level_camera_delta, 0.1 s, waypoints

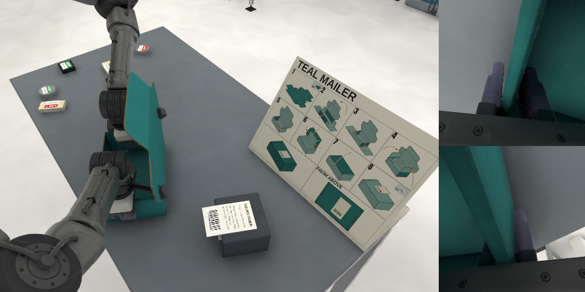R -228 720 446, 0 100 0, 13 0 -99, 9. L -259 707 686, -2 97 24, 12 24 -96, 21. Base. Camera 751, 0 73 68, 100 0 0

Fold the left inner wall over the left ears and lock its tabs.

R501500500500500500491 L498504500502500501497 B500500500
